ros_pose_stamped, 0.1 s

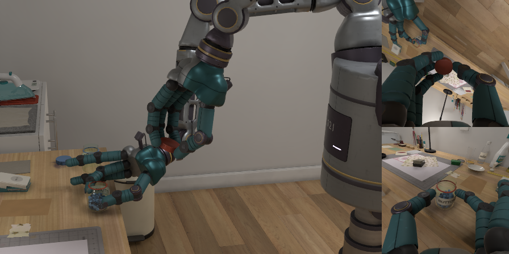R 878 -56 54, 83 51 -24, 54 -84 9, 57, tips 0 -43 231, 37 153 216, 0 42 234, -37 153 216. L 706 150 284, 36 -11 -93, -48 83 -28, 48, tips 0 35 232, 37 -18 230, 0 -42 235, -37 -19 231. Camera 968 1413 796, -22 -91 -34, -97 23 2
right_pose: {position: {x: 0.8777, y: -0.0565, z: 0.0537}, orientation: {x: -0.747, y: -0.250, z: -0.600, w: 0.140}}
right_gripper: {position: 0.0567}
right_thumb: {thumb_x: 0.0000, thumb_y: -0.0434, thumb_z: 0.2313}
right_index: {index_x: 0.0368, index_y: 0.1527, index_z: 0.2159}
right_middle: {middle_x: 0.0000, middle_y: 0.0416, middle_z: 0.2340}
right_ring: {ring_x: -0.0368, ring_y: 0.1527, ring_z: 0.2159}
left_pose: {position: {x: 0.7058, y: 0.1498, z: 0.2840}, orientation: {x: -0.273, y: 0.943, z: -0.103, w: 0.163}}
left_gripper: {position: 0.0479}
left_thumb: {thumb_x: 0.0000, thumb_y: 0.0345, thumb_z: 0.2317}
left_index: {index_x: 0.0368, index_y: -0.0178, index_z: 0.2302}
left_middle: {middle_x: 0.0000, middle_y: -0.0417, middle_z: 0.2350}
left_ring: {ring_x: -0.0368, ring_y: -0.0189, ring_z: 0.2309}

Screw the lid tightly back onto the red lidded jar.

right_pose: {position: {x: 0.8777, y: -0.0561, z: 0.0839}, orientation: {x: -0.745, y: -0.252, z: -0.602, w: 0.139}}
right_gripper: {position: 0.0417}
right_thumb: {thumb_x: 0.0000, thumb_y: -0.0161, thumb_z: 0.2227}
right_index: {index_x: 0.0369, index_y: 0.1417, index_z: 0.2229}
right_middle: {middle_x: 0.0000, middle_y: -0.0004, middle_z: 0.2191}
right_ring: {ring_x: -0.0369, ring_y: 0.1417, ring_z: 0.2229}
left_pose: {position: {x: 0.7253, y: 0.1163, z: 0.2863}, orientation: {x: -0.273, y: 0.943, z: -0.101, w: 0.164}}
left_gripper: {position: 0.0330}
left_thumb: {thumb_x: 0.0000, thumb_y: 0.0145, thumb_z: 0.2251}
left_index: {index_x: 0.0369, index_y: -0.0175, index_z: 0.2301}
left_middle: {middle_x: 0.0000, middle_y: -0.0092, middle_z: 0.2236}
left_ring: {ring_x: -0.0369, ring_y: -0.0173, ring_z: 0.2302}
